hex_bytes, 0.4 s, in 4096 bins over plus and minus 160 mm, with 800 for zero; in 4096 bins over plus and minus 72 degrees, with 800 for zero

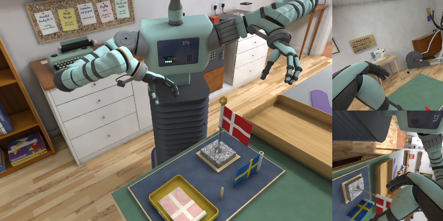R -23 413 661, 44 72 -53, 73 6 68, 70, tips 13 -2 105, 17 81 106, 3 81 105. L 294 306 570, -36 82 -44, -40 29 87, 75, tips 13 5 104, 20 -82 105, 6 -83 105. Base. Camera 689, -4 57 82, 100 6 0

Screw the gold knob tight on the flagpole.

done
